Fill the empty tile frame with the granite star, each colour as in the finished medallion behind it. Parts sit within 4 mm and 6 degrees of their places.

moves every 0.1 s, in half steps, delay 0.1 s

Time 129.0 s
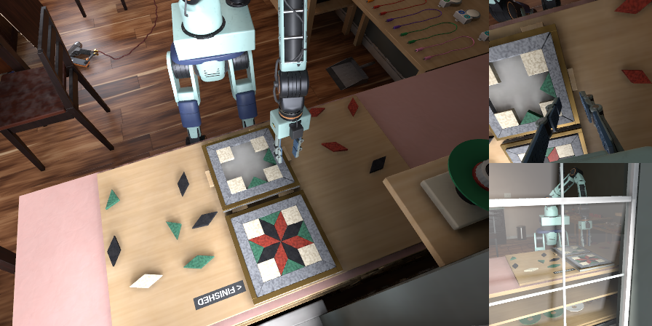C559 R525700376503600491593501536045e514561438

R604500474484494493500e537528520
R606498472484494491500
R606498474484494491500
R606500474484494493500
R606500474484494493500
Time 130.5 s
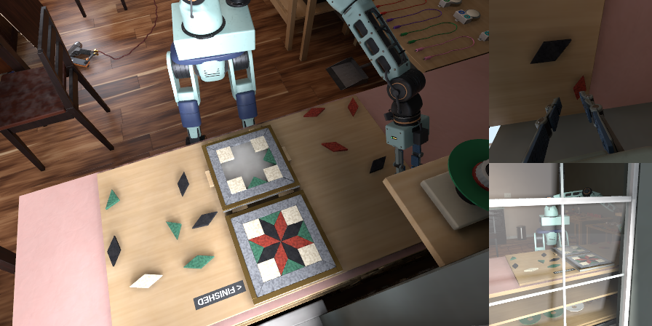C559 R613700354526585454586500551045e540606447

R525520491
R504516494
hold
hold
hold
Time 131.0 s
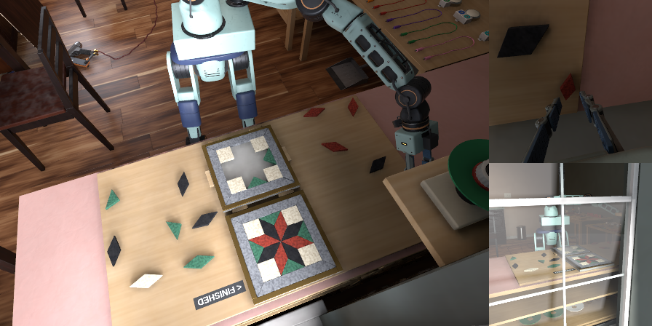C559 R620704352529582451585500552045e540616444

R500500500
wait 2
R500504500
R500510500
R500518500
R500522500
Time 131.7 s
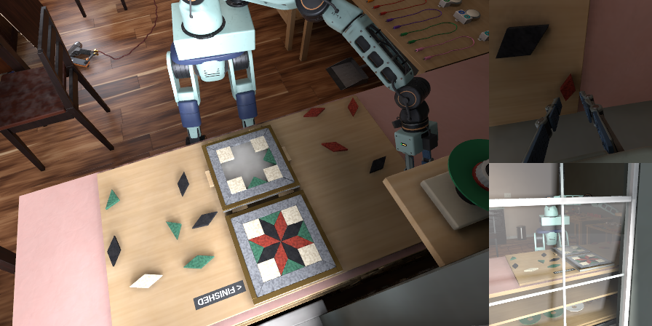C559 R620705352530582451585500552045e540617444

R500518500
R500510500
hold
hold
hold
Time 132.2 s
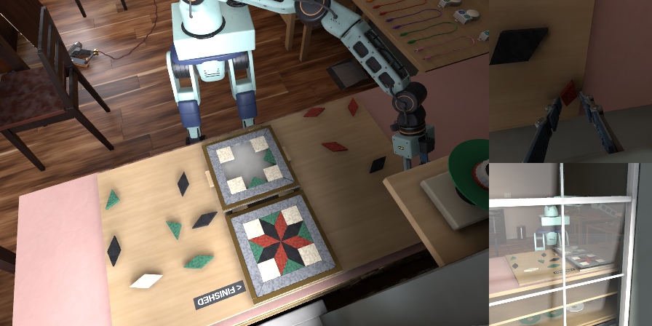C559 R620709352530582451585500552045e539620443

R500500500498500500480
hold
hold
hold
hold
hold
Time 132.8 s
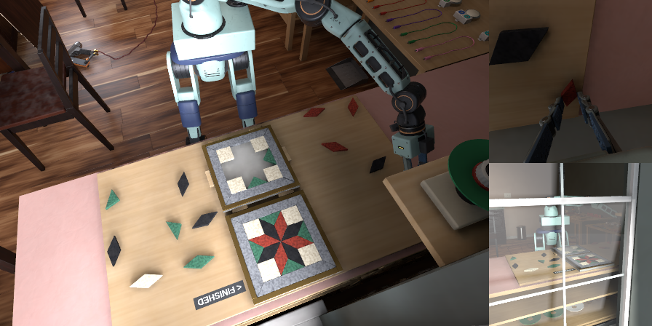C559 R620709352530582451585500552033e540620444

R500490500
R500474500
R490458501
R472448502502502500500
R444452503502504500500
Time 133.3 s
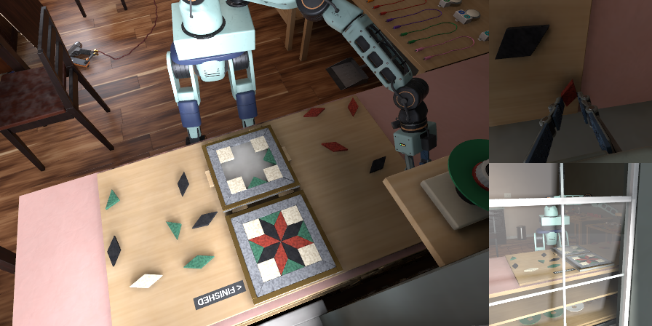C559 R619704352530582451585500552033e540615445

R416470505500506500500
R399488508500506500500e487408521
R391498510502506502500
R391502510502506502500
R391502508500506502500
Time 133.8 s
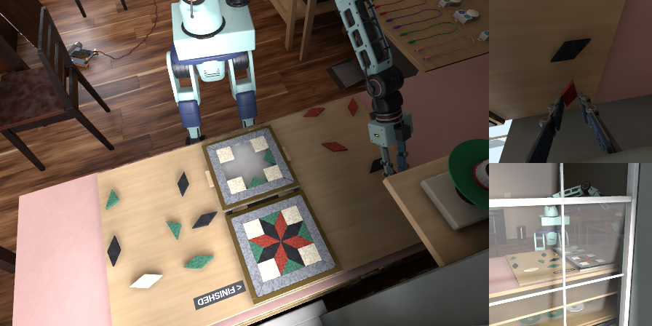C559 R597697354529581450587499549033e537589450

R391504508502506502500
R393504508502506502500
R391502508502506502500
R391502508502506502500
R393502508
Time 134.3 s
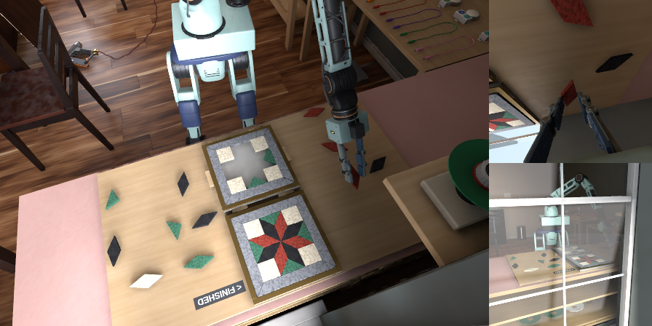C559 R568697357526582448590500544033e522570440

R395502508500504502500
R397500508500506500500
R395502510502506500500
R391502508502504500500
R393500508502504500500
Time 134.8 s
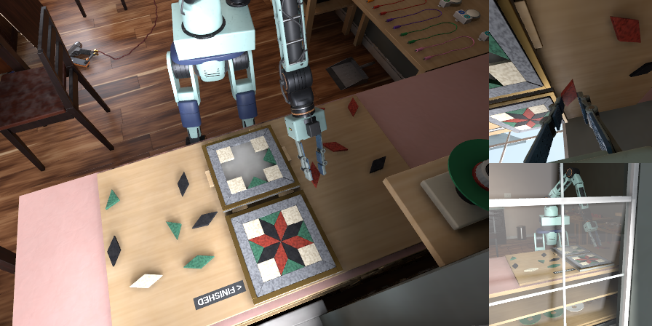C559 R539697360523582447592500540033e502559428

R397500508500506502500
R395502508500506502500
R393502508500506500500
R395502510502504500500
R403504508502504500500
